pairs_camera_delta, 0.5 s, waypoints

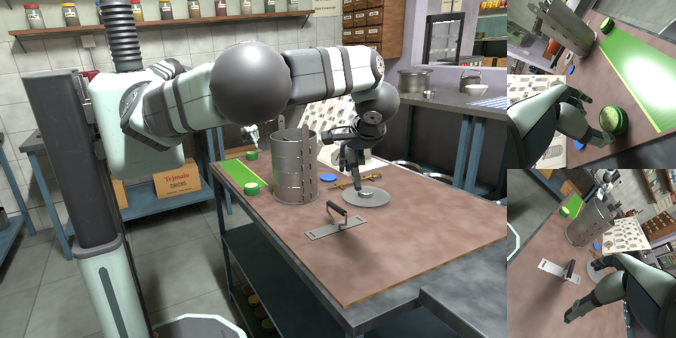R 210 16 693, 10 92 38, 0 -38 92, 81, tips 13 -10 103, 20 89 104, 5 90 105, -8 34 55. L -11 -103 1371, 16 90 41, -61 -24 76, 45, tips 13 0 104, 13 -79 106, 5 -37 62, -8 -34 56. Base. Camera 1268, -9 -92 -37

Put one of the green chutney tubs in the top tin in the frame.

R: position x=+0 y=+0 z=+0 thumb thumb_x=+0 thumb_y=-1 thumb_z=+0 index index_x=+0 index_y=+0 index_z=+0 ring ring_x=+0 ring_y=+0 ring_z=+0 | L: position x=+3 y=+35 z=+15 rotation rx=+0.1 ry=+0.1 rz=-0.3 thumb thumb_x=+0 thumb_y=+0 thumb_z=+0 index index_x=+0 index_y=+0 index_z=+0 middle middle_x=+0 middle_y=+0 middle_z=+0 ring ring_x=+0 ring_y=+0 ring_z=+1 | base forward=+0 left=+0 turn_left=+0.0
